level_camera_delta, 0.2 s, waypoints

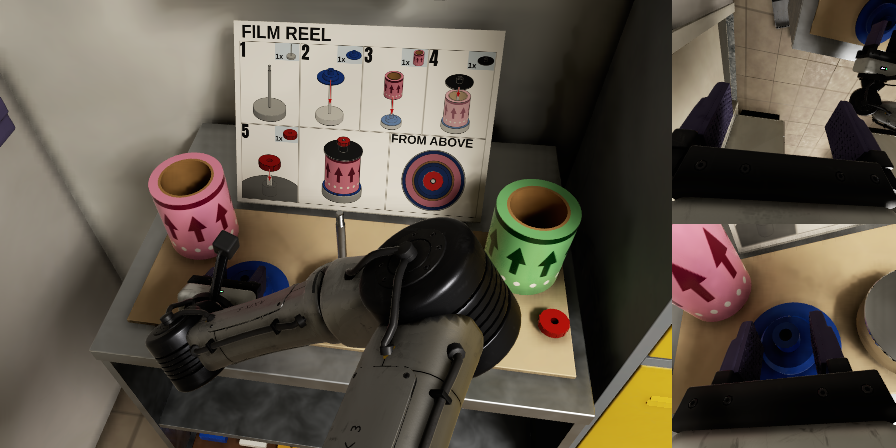R -168 641 463, 16 45 88, 98 0 -18, 48. L -419 351 458, 0 100 0, 99 0 -15, 94. Base. Camera 1607, -4 75 66, 100 5 0

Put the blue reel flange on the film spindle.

R502511510500500500500 L500500500 B500500500
